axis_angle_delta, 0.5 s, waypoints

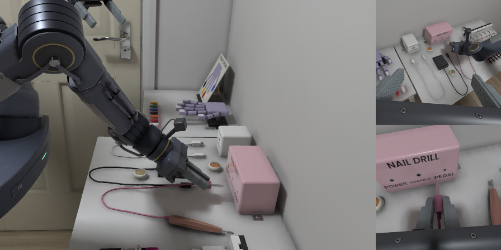R 607 -29 55, 80 -1 -60, -2 -100 0, 14. L 315 251 366, 68 -41 -61, -46 -88 7, 110. Camera 564 -756 572, -1 89 -45, 100 4 6

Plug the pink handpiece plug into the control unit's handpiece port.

right position: 1.5 2.8 -0.1; rotation: 0.04 -0.02 1.00 8.2; gripper: 0.0
left position: 0.0 0.0 0.0; rotation: 0.54 -0.83 0.10 0.1
